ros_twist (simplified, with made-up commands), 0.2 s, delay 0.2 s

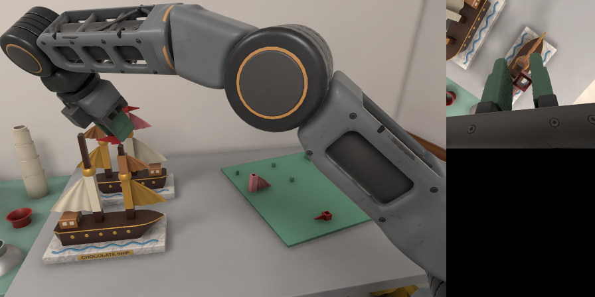R 443 412 1046, 37 -39 -84, -73 -68 -1, 23. Base. Camera -105 317 1240, 89 -17 -41, -19 -98 0

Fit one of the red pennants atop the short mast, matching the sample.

twist: {linear: {x: 0.027, y: -0.006, z: -0.005}, angular: {x: 0.00, y: 0.04, z: -0.04}}
gripper: {position: 0.021}
cmd_vel: {linear: {x: 0.000, y: 0.000}, angular: {z: 0.00}}
